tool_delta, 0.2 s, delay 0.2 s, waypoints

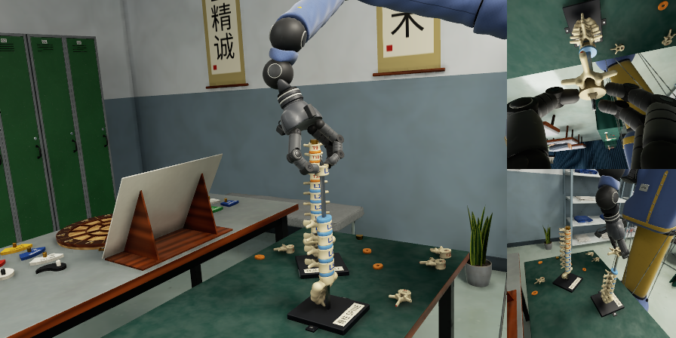R 156 213 1101, 36 89 -28, 77 -11 63, 33, tips 0 -30 159, 15 29 160, -15 22 159. Base. Camera 596, -1 18 98, 100 7 0

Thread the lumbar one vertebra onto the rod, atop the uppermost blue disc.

R518496534500500500485t500503498i500492497m500500500 B500500500
